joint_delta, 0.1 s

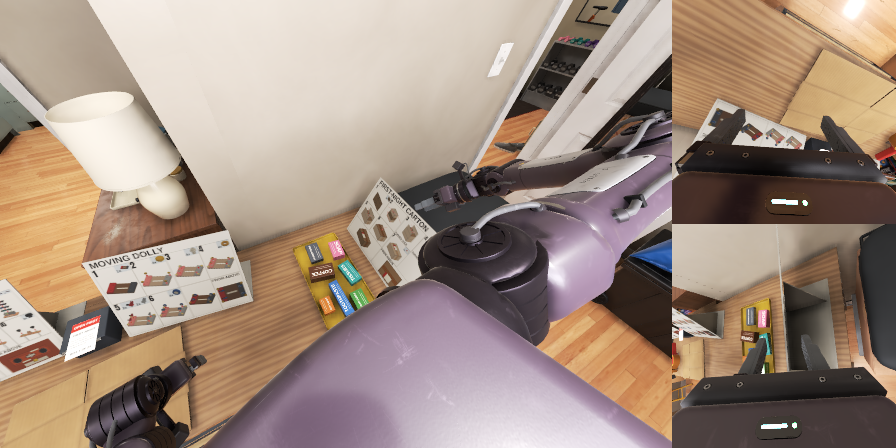R joints 57 114 -110 81 -2 45 -67, 268 -665 294, 61 23 -75, -29 -82 -49, 50. L joints -17 13 -18 121 11 -82 11, 410 163 219, 34 0 -94, 0 100 0, 110. Torso joints 901. Base. Head -46 50. Camera 106 -59 857, 45 -46 -77, -72 -70 0

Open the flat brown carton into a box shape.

R500500501500500501500500 L499500500501500500500500 B500500500
